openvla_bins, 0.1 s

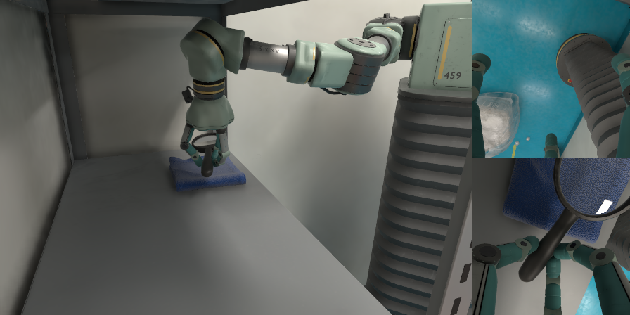R -53 5 709, -1 84 55, 99 -5 9, 14, tips 0 -25 147, 8 7 143, -7 7 142. L 563 -45 489, 0 94 34, -90 -15 41, 142, tips 0 82 147, 71 -41 147, -71 -41 147. Camera 1275, 0 -94 -34

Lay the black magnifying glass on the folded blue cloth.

127 135 132 121 128 127 0 128 128 128 128 128 128 128 128 128 128 128 128 128 128 128 255 128 128 128 128 128 128 128 128 128
